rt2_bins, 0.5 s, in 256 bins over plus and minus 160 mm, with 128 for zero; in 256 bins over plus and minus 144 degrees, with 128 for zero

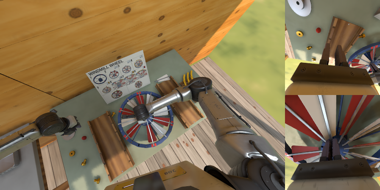R 318 -25 99, 0 5 -100, 100 2 0, 6. L 352 353 195, 0 -1 -100, 39 -92 0, 18. Base. Head -15 69. Camera 214 -14 801, 35 -9 -93, -26 -97 0

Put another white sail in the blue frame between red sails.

0 129 129 121 128 128 128 255 128 128 128 128 128 128 206 128 128 128 128 128
